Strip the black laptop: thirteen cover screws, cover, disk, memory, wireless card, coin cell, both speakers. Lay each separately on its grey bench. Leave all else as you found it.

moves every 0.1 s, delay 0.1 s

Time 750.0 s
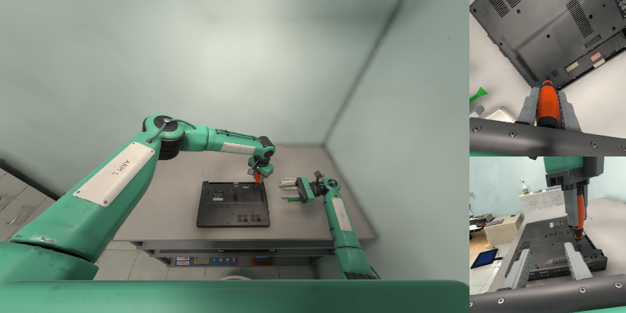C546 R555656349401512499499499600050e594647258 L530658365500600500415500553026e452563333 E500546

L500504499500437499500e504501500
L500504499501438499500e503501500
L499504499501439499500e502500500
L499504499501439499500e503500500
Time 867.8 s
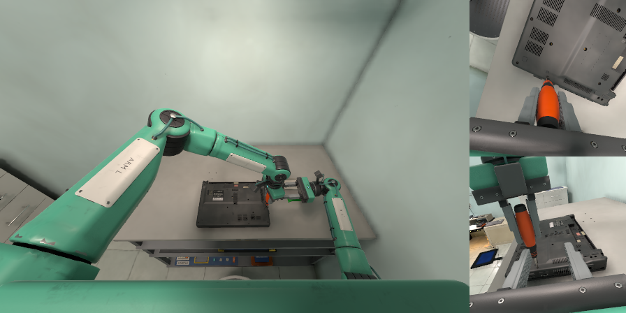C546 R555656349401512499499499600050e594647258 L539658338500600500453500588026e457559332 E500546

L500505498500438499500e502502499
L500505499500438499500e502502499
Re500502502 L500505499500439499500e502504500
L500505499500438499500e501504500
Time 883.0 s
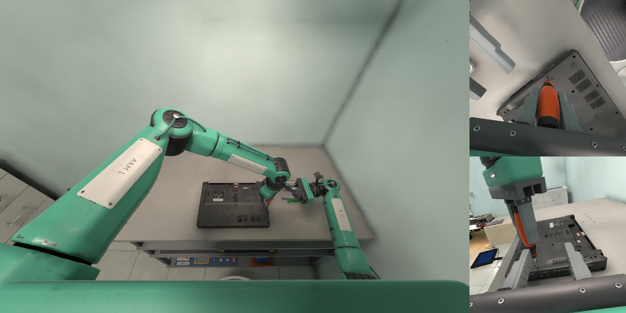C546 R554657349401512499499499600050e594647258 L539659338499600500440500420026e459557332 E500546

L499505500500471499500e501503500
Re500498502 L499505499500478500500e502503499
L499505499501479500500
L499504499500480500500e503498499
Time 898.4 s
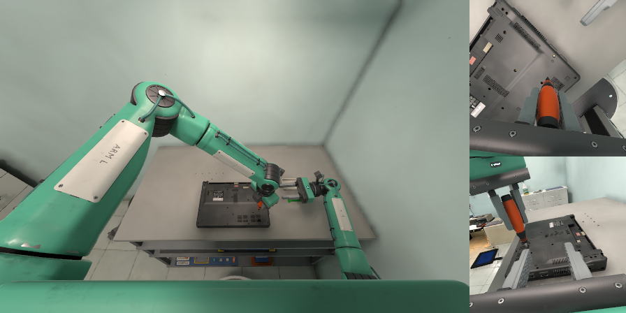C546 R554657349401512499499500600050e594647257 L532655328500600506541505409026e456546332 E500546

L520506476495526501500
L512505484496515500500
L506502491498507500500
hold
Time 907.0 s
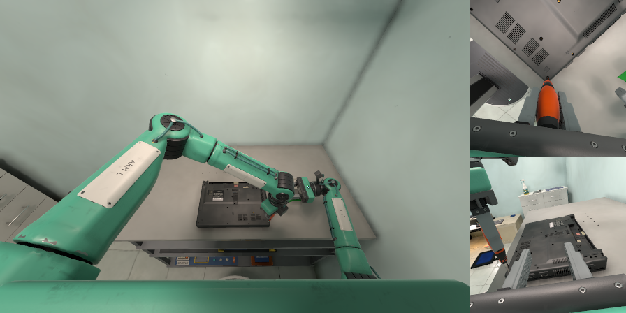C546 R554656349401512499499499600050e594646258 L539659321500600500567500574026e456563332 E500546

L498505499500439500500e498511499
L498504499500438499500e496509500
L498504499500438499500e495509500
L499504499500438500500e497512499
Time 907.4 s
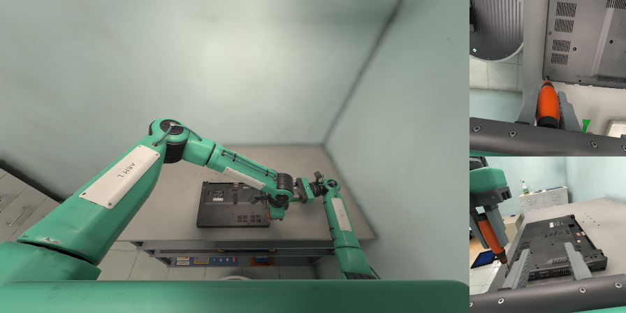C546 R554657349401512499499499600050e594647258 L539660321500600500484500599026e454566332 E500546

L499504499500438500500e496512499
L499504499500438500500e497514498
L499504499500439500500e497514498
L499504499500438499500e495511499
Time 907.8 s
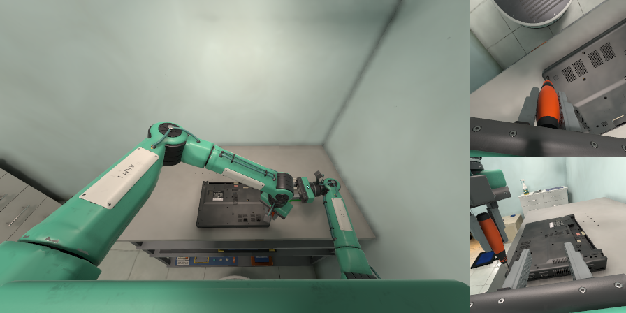C546 R555657349401512499499499600050e594647258 L539660320500600500414500550026e453571331 E500546

L498504499500438499500e494512499
L499505499500438499500e495515498
L499505499500438500500e496516497
L499504499500438500500e496516497
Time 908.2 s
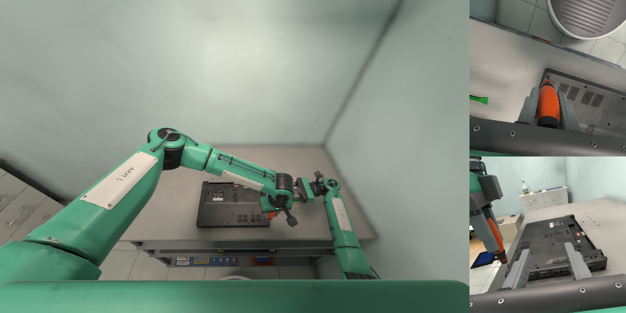C546 R554657349401512499499499600050e594647258 L539659321500600500407500463026e452575331 E500546

L499505499500438499500e495516497
L498505499500442499500e495516497
L498505499500464499500e497510498
L499505499499485500500e498507498
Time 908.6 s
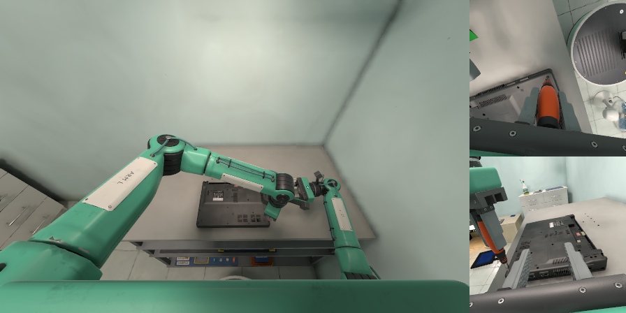C546 R554657349401512499499499600050e594647258 L539659321500600501464501407026e450579330 E500546

L499505500499496500500
hold
L498504499
L498501499
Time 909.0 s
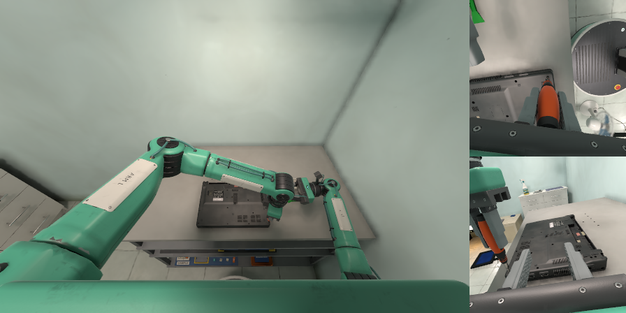C546 R555657349401512499499499600050e594647258 L539660321500600500469500405026e450580330 E500546

L499498499500503500500
L499497499500524500500
L499498499500546500500e504490502
L498499498500557500500
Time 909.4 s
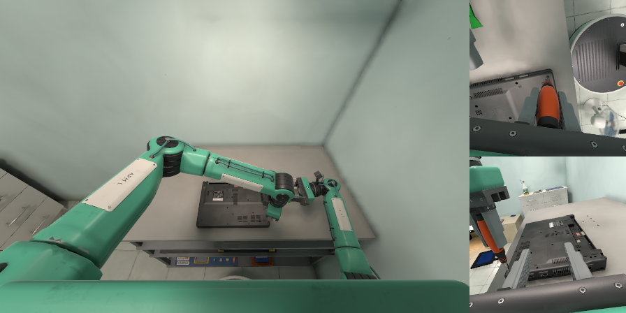C546 R554657349401512499499500600050e594647257 L539659320500600500447500415026e450577330 E500546

L498498499500560500500e505488502
L499499499500560500500
L499498499500560500500e503488502
L499499498500560500500
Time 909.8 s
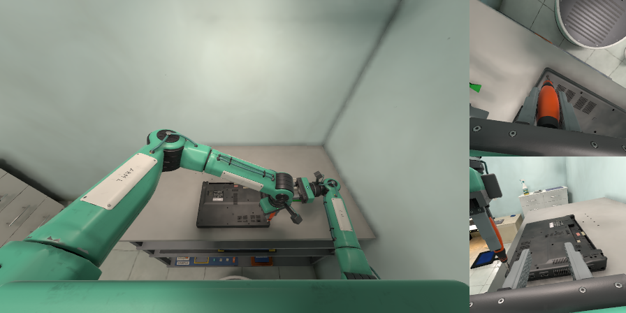C546 R554657349401512499499500600050e594647257 L539659320500600500401500488026e452572331 E500546

L499499499500559500500e504491501
L499499499500560500500
L498499500500560500500e502491501
L499499500500560500500
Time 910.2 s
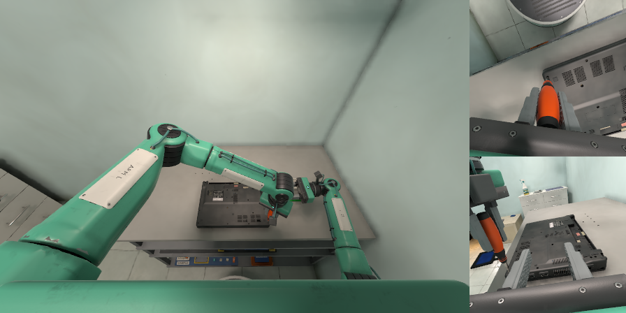C546 R554657349401512499499499600050e594647257 L539659320500600500428500570026e453568332 E500546

L499499499500560500500e505494500
L499499499500561500500
L499499499500560500500e504493500
L499499499500560500500
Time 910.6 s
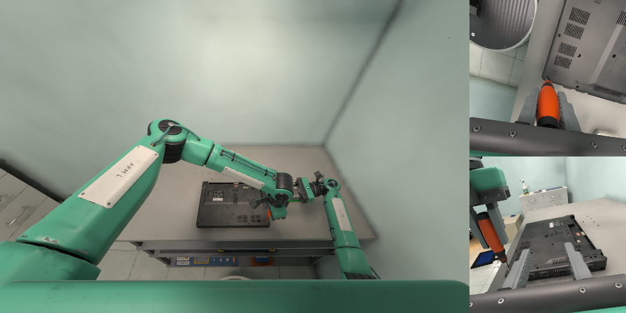C546 R554657349401512499499499600050e594647257 L539659320500600499509501600026e454565332 E500546

L499499499500560500500
L499499499500560500500e503495500
L499499500500561500500
L500499499500561500500e502495500
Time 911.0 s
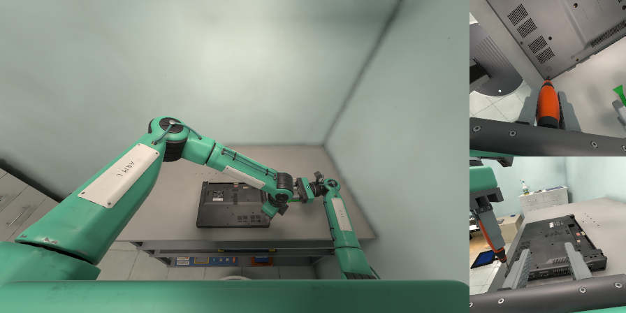C546 R554657349401512499499500600050e594647257 L539659320499600499584501554026e456563332 E500546

L500499499500559499500
L499499499500560499500e502495500
L499499499500560500500
L499499499501560500500
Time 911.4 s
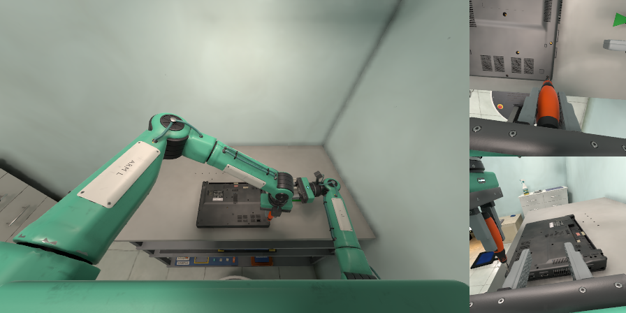C546 R554657349401512499499499600050e594647257 L539659320500600500595500469026e457561332 E500546

L500499499500560500500e501496500
L499499499500561500500
L500499499500556500500e501496500
L499502498500535500500
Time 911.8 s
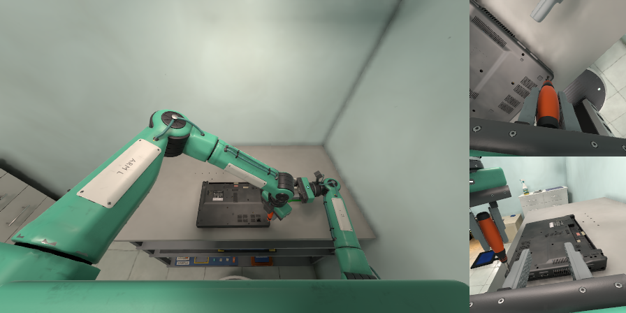C546 R554656349401512499499500600050e594647257 L539659320500600500535500406026e458559332 E500546

L499505498500509500500
L499504499500477500500
L498504499499452499500
L498505500499441499500e497508500
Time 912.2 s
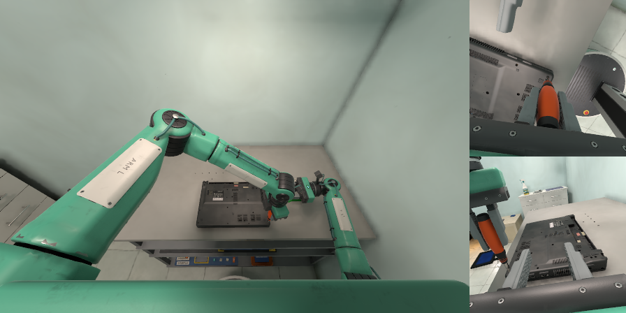C546 R554656349401512499499499600050e594647258 L539659321499600500538501408026e457560332 E500546

L498505499500439500500e501507499
L499505499500439500500e501508499
L499504499500438500500e497508500
L498504499500438500500e498509500
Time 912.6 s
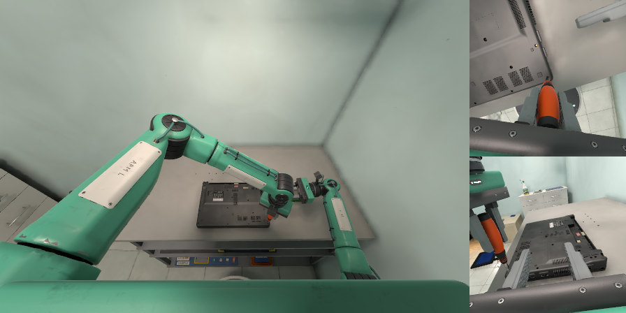C546 R554657349401512499499499600050e594647258 L539660321500600500596500471026e457563332 E500546

L498505499500438500500e496508500
L498505499500438500500e496509500
L498505499500439500500e498511499
L498505499500438500500e497512499
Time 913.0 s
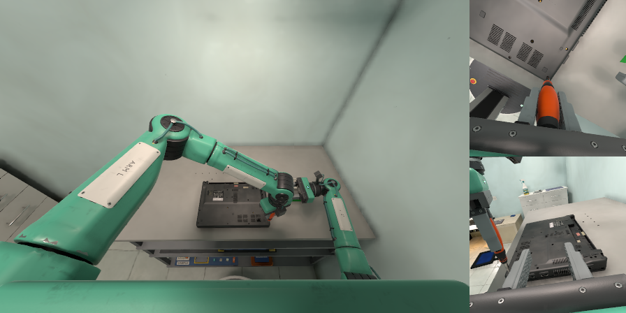C546 R554656349401512499499499600050e594647258 L539659321500600500582500557026e456564332 E500546

L498505499500438499500e497512499
L498505499500438499500e495510500
L498505499499438500500e497512499
L499504499499438500500e497512499
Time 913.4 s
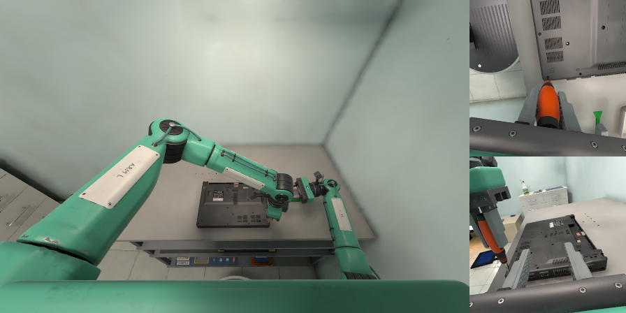C546 R554657349401512499499499600050e594647258 L539659321500600500507500600026e454567332 E500546

L499505499500438500500e496511499
L499505499500438500500e495512499
L498505499500438499500e496515498
L499505499500438499500e496515498
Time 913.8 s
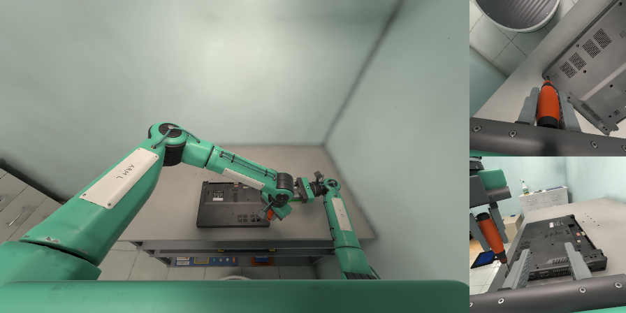C546 R554657349401512499499499600050e594647258 L539659321500600500426500568026e453570332 E500546

L499505499500438500500e496515498
L499505499500438500500e496515498
L499505499500439499500e494514498
L498505499500438499500e494516497
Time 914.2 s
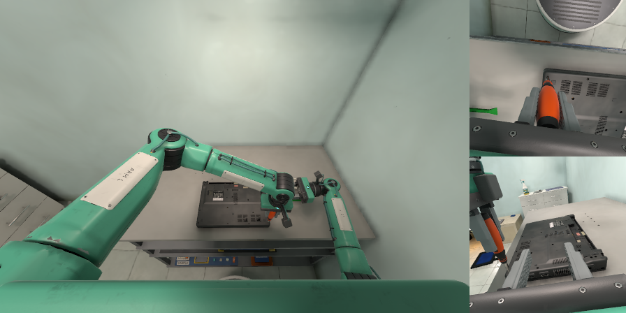C546 R554656349401512499499500600050e594647258 L539659321500600500401500485026e451575331 E500546

L498505499500437499500e495516497
L499505499500438500500
L499505499500442500500
L498505500500463500500
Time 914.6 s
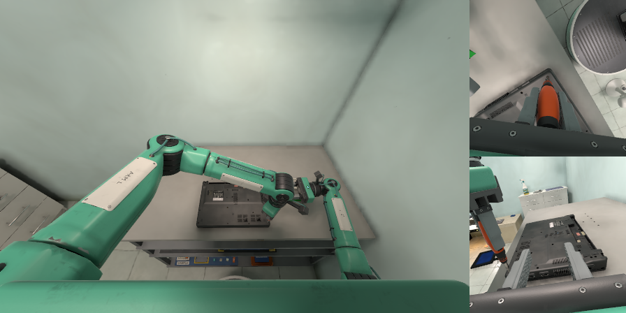C546 R554656349401512499499499600050e594647258 L539659321500600500450500414026e450581330 E500546

L498505500499485499500
hold
hold
L499501499
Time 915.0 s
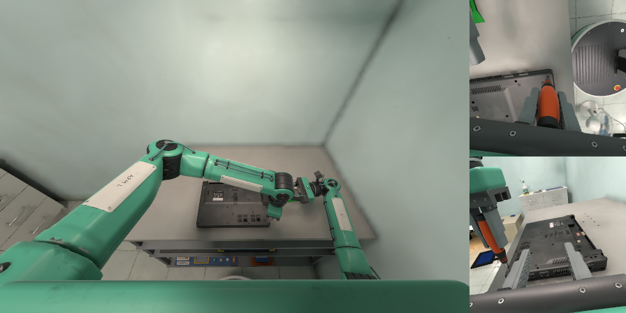C546 R555656349401512499499499600050e594647258 L539659321500600500469500405026e449582329 E500546

L499498499500503500500
L499498499500524500500e502491502
L498498498501547500500
L498498498501557500500e504486503
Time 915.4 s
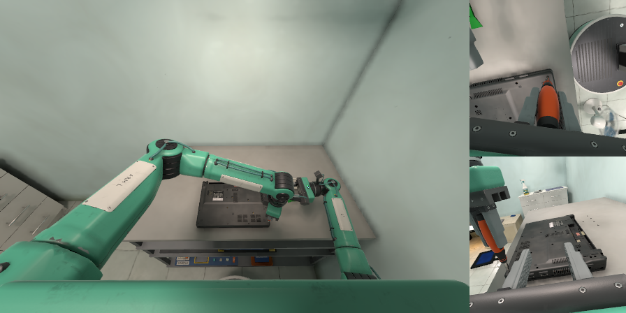C546 R554657349401512499499500600050e594647257 L539659320500600500447500415026e449579330 E500546

L499499498500559500500
L499498500499560500500e504488502
L498499500500560500500
L498499499500560500500e503488502
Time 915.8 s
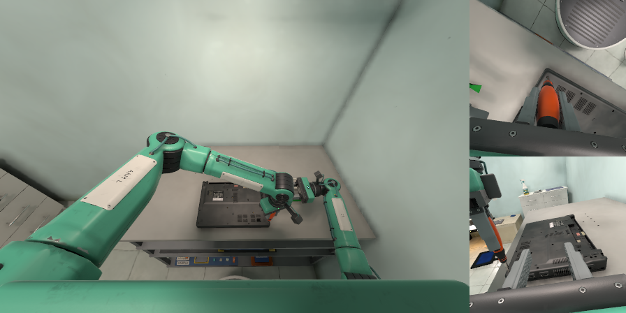C546 R554657349401512499499500600050e594647257 L539659320500600500401500487026e451574331 E500546

L499500498500560500500
L499499499500560500500e505490501
L499498499500560500500
L499499500500560500500
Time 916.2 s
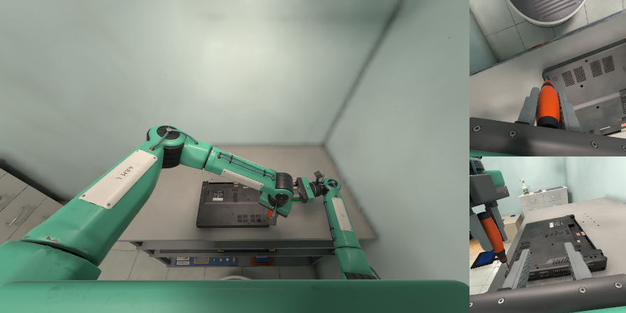C546 R554657349401512499499499600050e594647257 L539659320500600500428500570026e452569331 E500546

L499499500500560500500e505494500
L499499499500560500500
L499499499500560500500e505493500
L499500499500560500500
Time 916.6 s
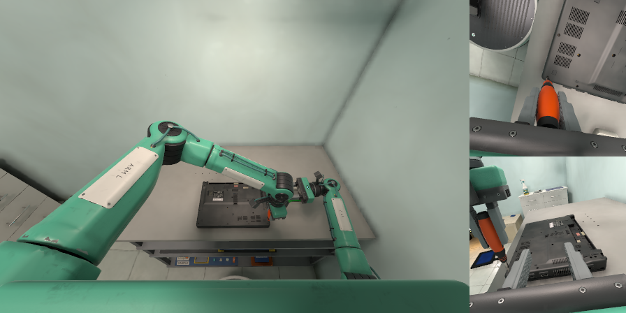C546 R554657349401512499499499600050e594647257 L539659320500600499509501600026e454567332 E500546

L500499500500561499500e505494500
L500499499500560499500
L499498499501560500500
L499499499501560500500e503495500
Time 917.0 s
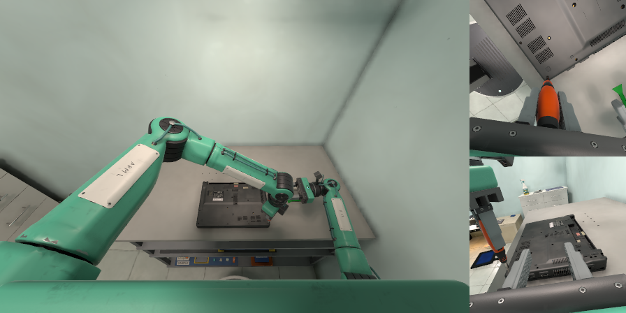C546 R554657349401512499499500600050e594647257 L539659320500600499584500555026e455565332 E500546

L499499499500560500500
L499499499500560500500e503495500
L499499499500560500500
L499499499500560500500e501497500
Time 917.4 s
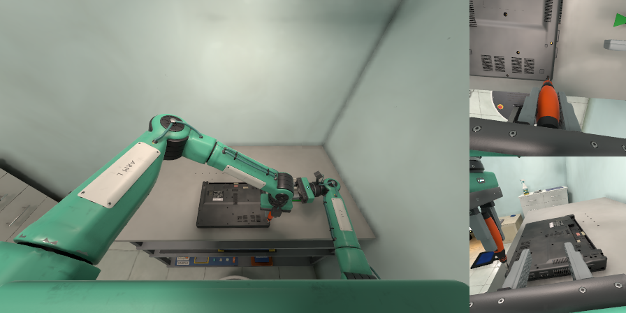C546 R554657349401512499499500600050e594647257 L539659321500600500595500469026e456562332 E500546

L499499499500560500500
L499499499500560500500e501495500
L500499498500556500500
L500502499500536500500
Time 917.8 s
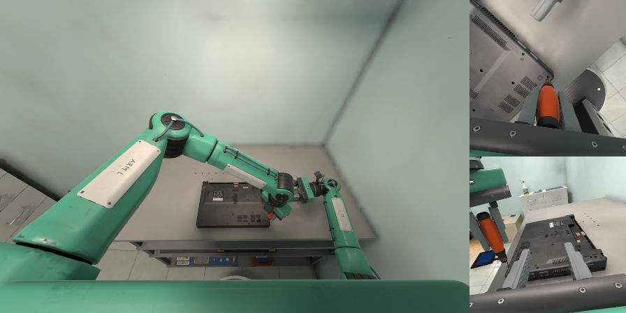C546 R554657349401512499499500600050e594647257 L539659320500600500536500407026e457560332 E500546

L499505499500509500500
L498505499500477499500e499504500
L498505499500452499500e498506500
L499505500499441500500e498510500
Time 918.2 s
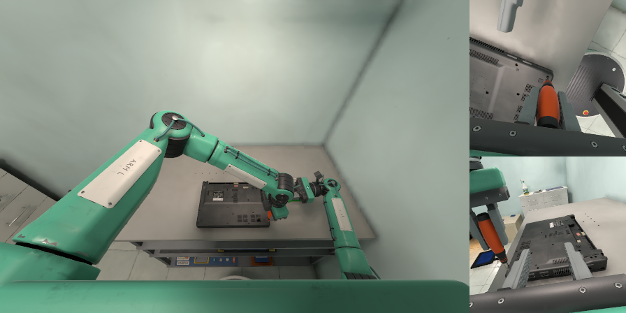C546 R554657349401512499499499600050e594647258 L539659321500600500538500408026e457561332 E500546

L499505500499439500500e500510499
L498505499500439500500e497507500
L498505499500438500500e497507500
L498505499500438500500
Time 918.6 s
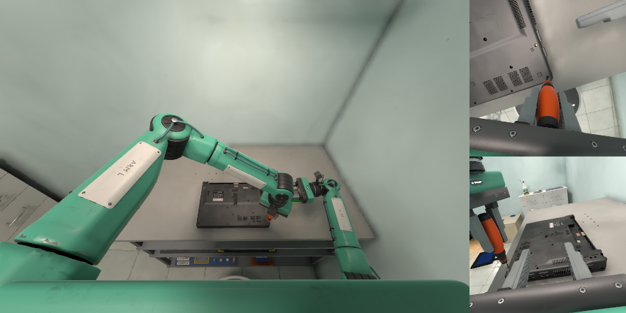C546 R554657349401512499499499600050e594647258 L539659321500600500596500471026e456562332 E500546

L498505499500438500500
L498505499500438500500e498511499
L498505499500437500500e498510499
L498505499499438500500e498511499
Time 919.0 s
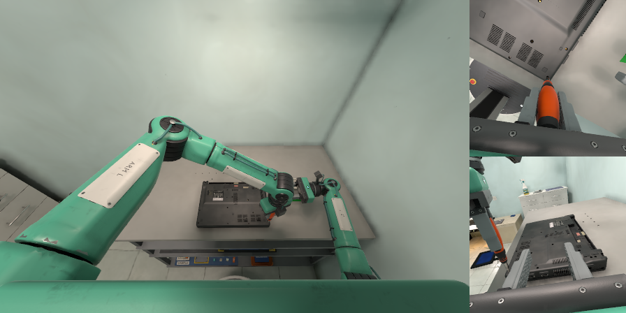C546 R555657349401512499499499600050e594647258 L539660321500600500582500557026e455565332 E500546

L498505499499438500500e495510500
L498505499500438500500
L498505498500438500500
L498505498500438500500e496514498
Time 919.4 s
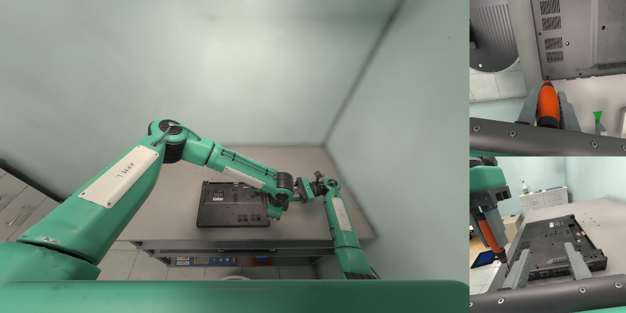C546 R554656349401512499499500600050e594647258 L539659321500600500506500600026e454568332 E500546

L498505499500439499500e497513498
L498505499500439499500e495511499
L499505499499439500500e496515498
L499505499499438500500e496515498
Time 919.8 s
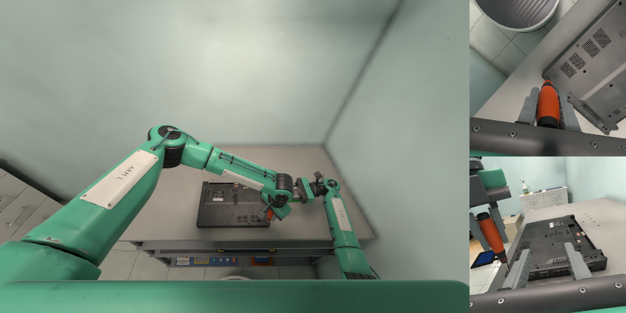C546 R554657349401512499499499600050e594647258 L539659321500600500426500568026e452572331 E500546

L499505499500438499500e496514498
L499505499500438499500e495514498
L499505499500438499500
L499505499500438500500
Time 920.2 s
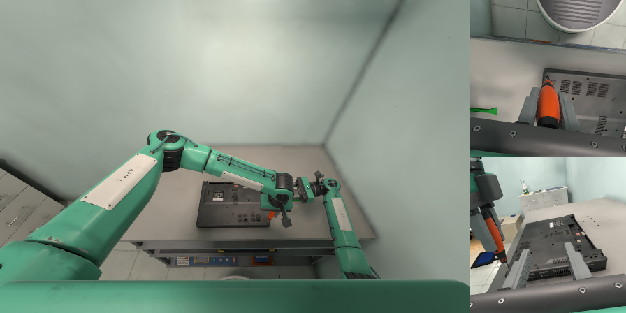C546 R555656349401512499499499600050e594647258 L539659321500600500401500485026e451576331 E500546

L499505499500438500500e495518496
L499505499500438499500e495517496
L498504499500442499500e495516496
L498501500500463499500
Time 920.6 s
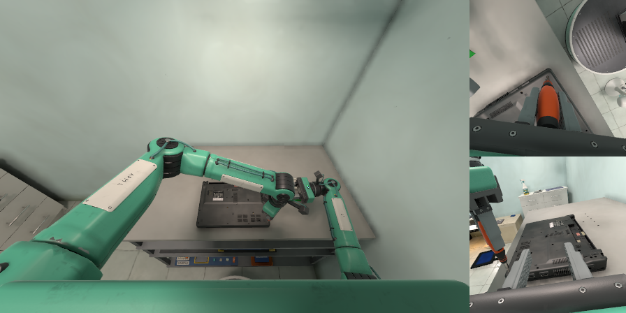C546 R555656349401512499499499600050e594647258 L539659321500600500450500414026e449582329 E500546

L498498499
L499498499500496500500
hold
hold
